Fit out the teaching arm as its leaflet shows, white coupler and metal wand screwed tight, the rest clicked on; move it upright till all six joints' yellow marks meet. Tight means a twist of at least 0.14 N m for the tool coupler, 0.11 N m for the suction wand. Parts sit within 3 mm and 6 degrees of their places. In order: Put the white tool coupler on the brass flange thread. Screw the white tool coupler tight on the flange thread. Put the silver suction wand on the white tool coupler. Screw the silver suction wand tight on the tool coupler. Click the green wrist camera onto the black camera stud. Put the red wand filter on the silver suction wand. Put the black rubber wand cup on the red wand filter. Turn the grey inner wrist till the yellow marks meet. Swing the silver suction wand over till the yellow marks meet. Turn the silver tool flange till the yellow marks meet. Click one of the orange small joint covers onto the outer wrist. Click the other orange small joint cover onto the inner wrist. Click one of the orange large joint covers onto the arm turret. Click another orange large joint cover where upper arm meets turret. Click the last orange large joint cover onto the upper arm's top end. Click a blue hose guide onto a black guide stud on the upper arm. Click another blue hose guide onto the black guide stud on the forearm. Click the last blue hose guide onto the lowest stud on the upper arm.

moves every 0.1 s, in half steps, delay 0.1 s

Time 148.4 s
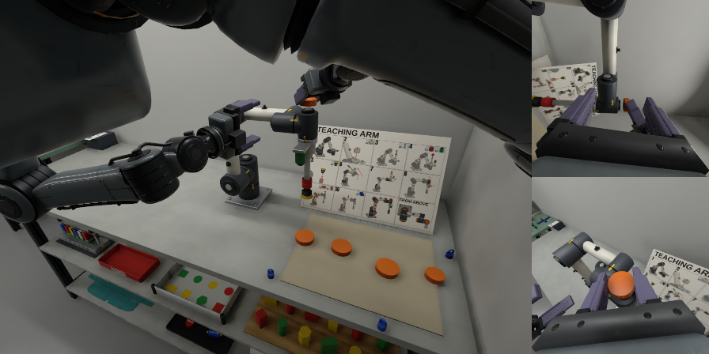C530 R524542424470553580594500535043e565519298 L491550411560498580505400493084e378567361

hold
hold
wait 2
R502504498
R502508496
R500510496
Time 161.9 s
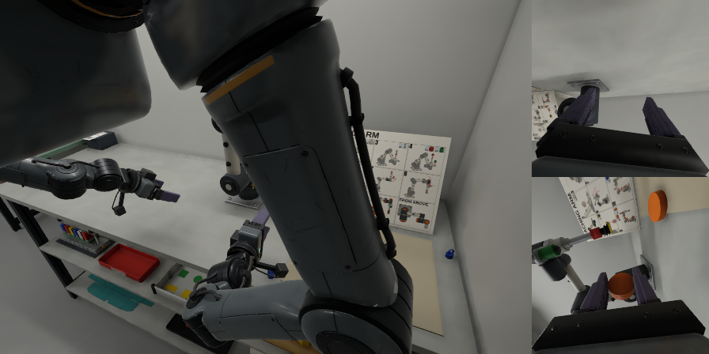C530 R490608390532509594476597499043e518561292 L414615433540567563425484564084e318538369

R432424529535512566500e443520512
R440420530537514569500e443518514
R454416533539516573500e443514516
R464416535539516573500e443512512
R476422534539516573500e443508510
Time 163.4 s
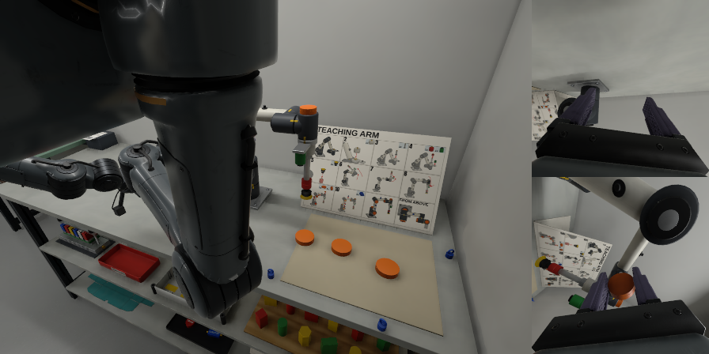C530 R487561425565513575468415543043e480565313 L414615433540567563425484564084e318538369

R531494566530518558500
R515498535516510531500
R503500508
hold
hold
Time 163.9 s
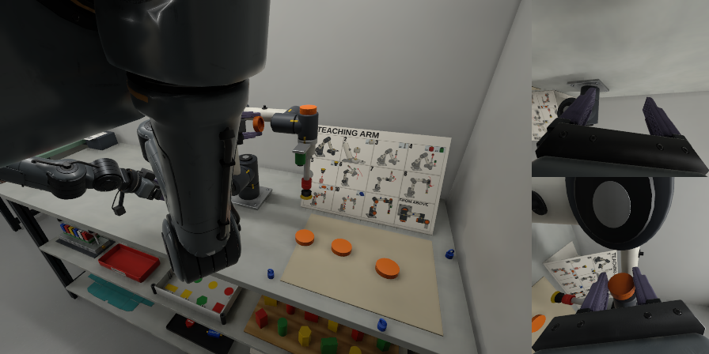C530 R491561434566521572496405531043e475563320 L414615432540567563425484564084e318538369

R502498506510500499500e497502490
R509496507522500500500e495502482
R513496509530500502500e505504484
R517494513534500503500
R519494511528500502500
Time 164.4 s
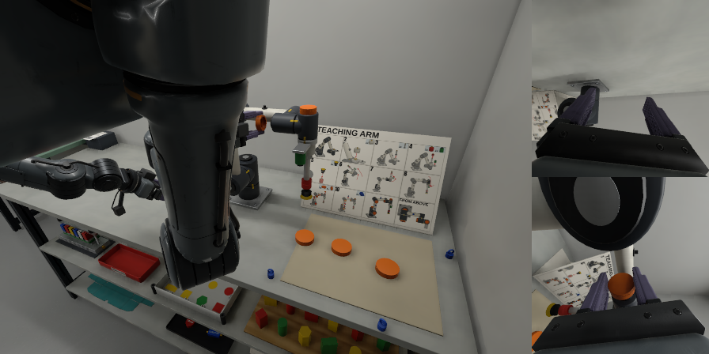C530 R493560436567508574497401514043e475564318 L414615433540567563425484564084e318538369

R516494505520500501500
R512498499
R508500497504502500500
R504500498
R502500500500500500500
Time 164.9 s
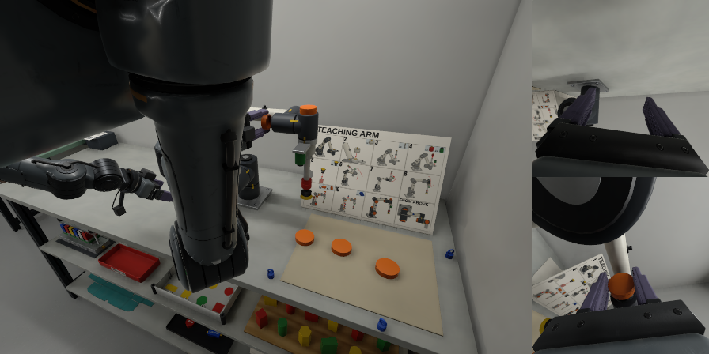C530 R497559437567499574498400501043e478564317 L414615433540567563425484564084e318538369

hold
hold
hold
R504498498
R510498493
R512500493
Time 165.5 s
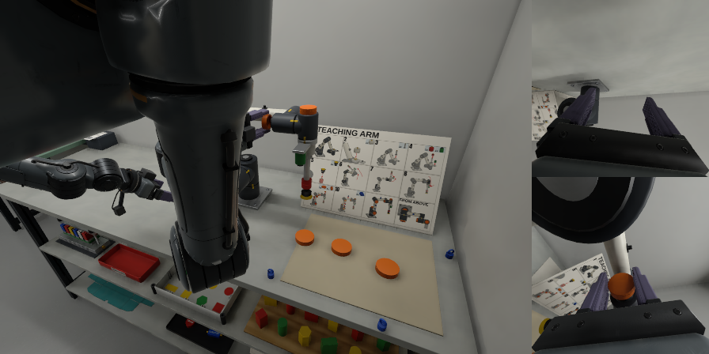C530 R498559436567499574498400501043e478564317 L414615433540567563425484564084e318538369

R510500495
R510500495
R508500495
R506500498
hold
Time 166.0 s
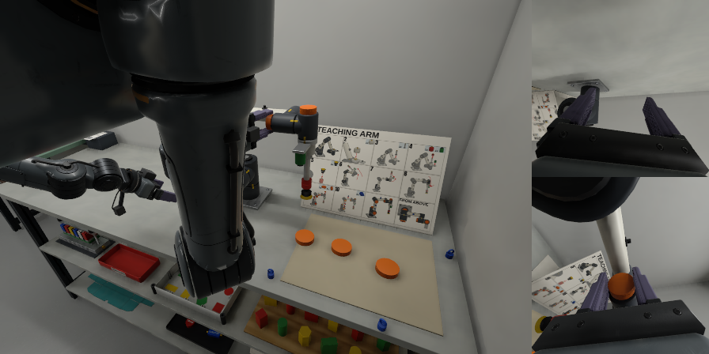C530 R500559435567499574498400501043e480565315 L414615433540567563425484564084e318538369

hold
hold
R504500500
R506500498
R508498497
R510498495
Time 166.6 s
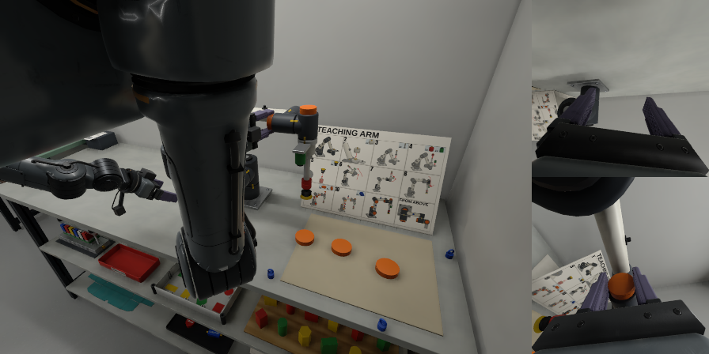C530 R501559435567499574498400501043e481565315 L414615433540567563425484564084e318538369

hold
hold
hold
R506498498
R502498500
R500498500
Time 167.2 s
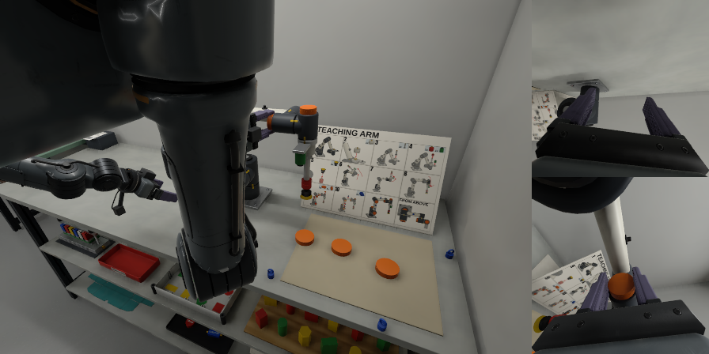C530 R501559435567500575498400501043e481565314 L414615433540567563425484564084e318538369

R498498500
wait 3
R498498500500500500515
hold
R500500500
R500500500
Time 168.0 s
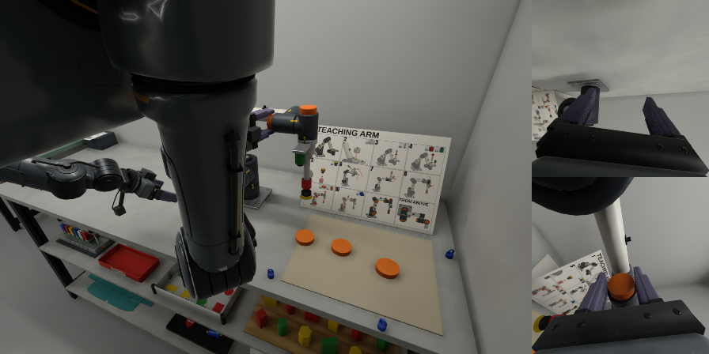C530 R501558435567499574498400501054e480565315 L414615433540567563425484564084e318538369

hold
hold
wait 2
R477502492 L526502494500504498494
R458506481496496496500e491502487 L553506486500510498500
R465524458479484486500e530508450 L579512478498516498500
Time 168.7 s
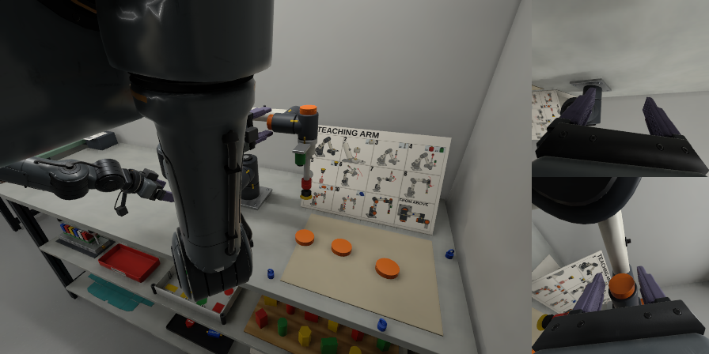C530 R496559433566500575497400503058e479565313 L419616431542567561427485567084e321541369

R485540437462470475500e574510412 L598514473496520496500
R498550422454464469500e597504397 L612514470496522496500
R502552420452462469500e601492402 L610514470496522496500
R500554420452462469500e600480408 L606514472496522496500
R502556418451462467500e598468417 L606514470496522496500
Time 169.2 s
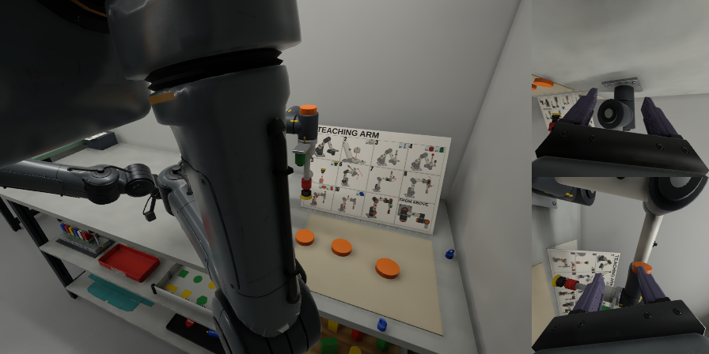C530 R494572413542521589465414537058e503564288 L448620423556567549441489580078e337554371

R508562415449462468500e597458425 L608514470498522496500
R512564413450462470500e593450435 L608514472498522496500
R514566413454464469500e590446443 L606514472496522498500
R518568412456464471500 L606512470496522498500
R520568412456466471500 L606512470496522496500
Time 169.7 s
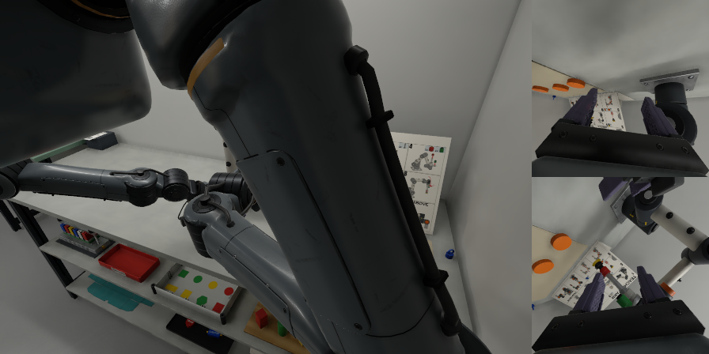C530 R496588391523549584431447549058e523554273 L475624416565567536457493590078e353561374

R522568412456466471500 L606514470496522496500
R522568412456466473500 L604514472496522496500
R522564416456468473500 L604514472496522496500
R519552430464474479500 L604512470496522496500
R514538449475482486500 L596512473496520498500
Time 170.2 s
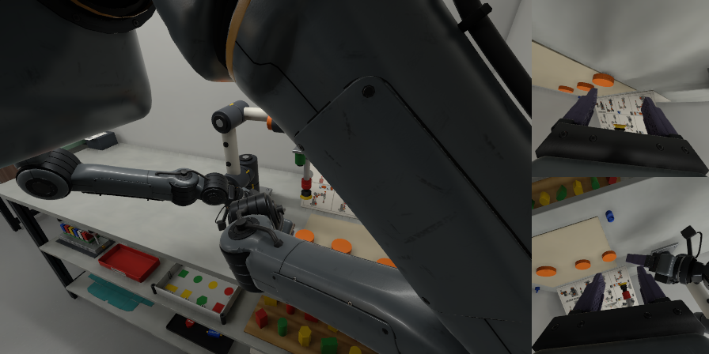C530 R502607365515577562407489536058e541537264 L507628407574565518479498598078e382565379

R508522471485490491500 L579510478498516498500
L555506484498512498500
L529504490498508500500
L516502495500504500500
hold
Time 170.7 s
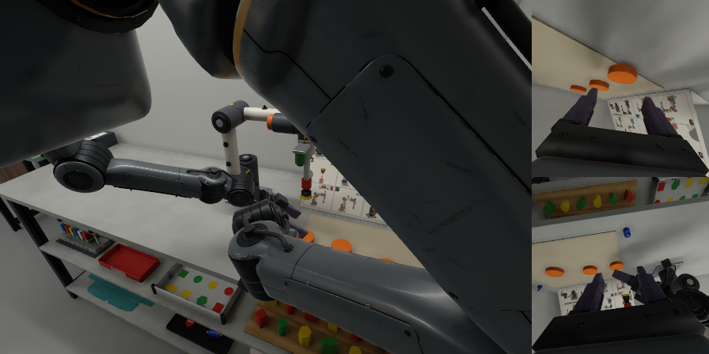C530 R503610362516580558405495532058e543535264 L521630403576564509489499599078e396563381

L502500500
hold
hold
hold
L500500500
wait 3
L500500502
hold
hold
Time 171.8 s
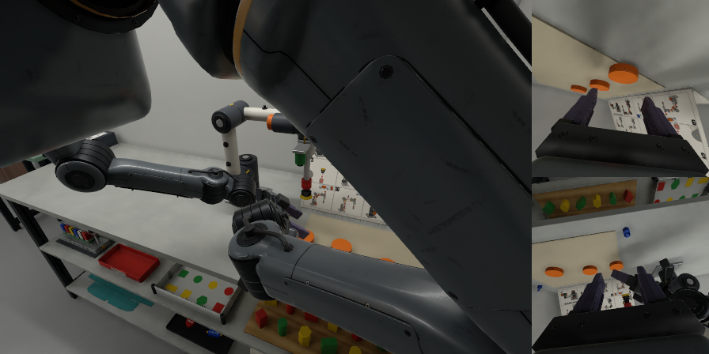C530 R503610362516580558405495532058e543535264 L522630403576564509489499599078e397563381

hold
L508520499498502500500
L514542501
L518546503
L518540501
